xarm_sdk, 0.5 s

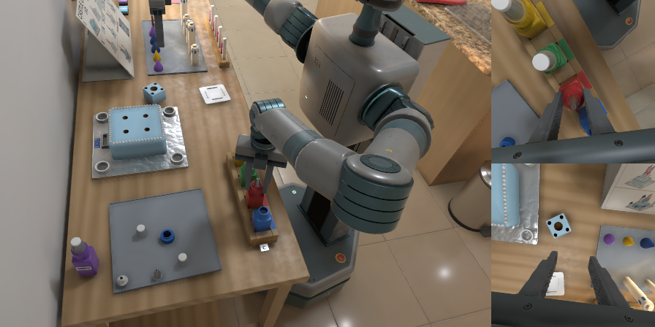R 458 -498 1068, 0 0 -100, -26 -96 0, 56. L 399 126 960, 0 1 -100, -81 59 1, 36. Base. Camera 768 632 1767, -35 -55 -75, -89 45 9
right.set_servo_cartesian([458.0, -497.5, 1067.5, -180.0, -0.2, -15.3])
right.set_gripper_position(373)
left.set_servo_cartesian([398.7, 125.9, 959.8, 179.5, 0.4, -125.9])
left.set_gripper_position(242)
base.move(0.0, 0.0, 0.0)

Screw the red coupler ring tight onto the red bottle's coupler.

right.set_servo_cartesian([457.7, -497.9, 1067.5, -180.0, -0.2, -15.3])
left.set_servo_cartesian([397.9, 125.0, 960.3, 180.1, -0.3, -195.6])
left.set_gripper_position(0)
